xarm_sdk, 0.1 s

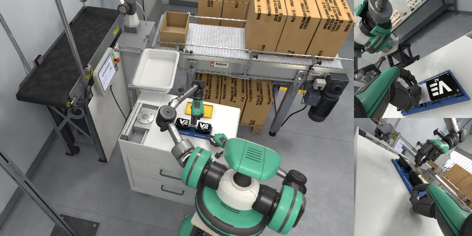R 399 244 -1, 18 29 -94, 49 80 34, 0, tips 32 78 95, 29 110 122, 5 40 64, -10 37 58, -22 37 54. L 436 406 99, -1 0 -100, 89 45 -1, 27, tips 15 -26 124, 24 -68 125, 6 -68 125, -10 -43 56, -22 -42 51. Base. Camera -559 -17 1433, 56 30 -77, 49 -87 1
right.set_servo_cartesian([399.0, 243.7, -1.2, 160.4, 0.0, 148.6])
right.set_gripper_position(0)
right.move_thumb(32.4, 77.9, 94.5)
right.move_index(29.2, 109.5, 121.7)
right.move_middle(5.3, 40.1, 63.5)
right.move_ring(-9.9, 37.4, 58.4)
right.move_little(-22.2, 37.2, 54.3)
left.set_servo_cartesian([436.3, 406.3, 98.7, -179.4, -0.2, 116.6])
left.set_gripper_position(238)
left.move_thumb(14.8, -25.9, 124.1)
left.move_index(23.8, -67.8, 125.0)
left.move_middle(6.1, -67.8, 124.9)
left.move_ring(-10.4, -43.0, 55.8)
left.move_little(-21.9, -41.8, 50.9)
base.move(0.0, 0.0, 0.0)

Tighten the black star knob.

right.set_servo_cartesian([399.2, 243.6, -2.9, 160.8, 0.1, 148.6])
right.move_thumb(32.8, 77.8, 94.7)
right.move_index(28.6, 106.0, 122.2)
right.move_middle(5.2, 40.1, 63.5)
right.move_ring(-9.9, 37.5, 58.4)
right.move_little(-22.0, 37.3, 54.2)
left.set_servo_cartesian([436.5, 406.4, 98.2, -179.6, -0.2, 116.3])
left.set_gripper_position(250)
left.move_thumb(14.8, -24.7, 124.1)
left.move_index(23.9, -69.3, 125.0)
left.move_middle(6.1, -69.3, 124.9)
left.move_ring(-10.2, -42.6, 56.1)
left.move_little(-21.4, -41.6, 51.3)
base.move(0.0, -0.1, 0.0)
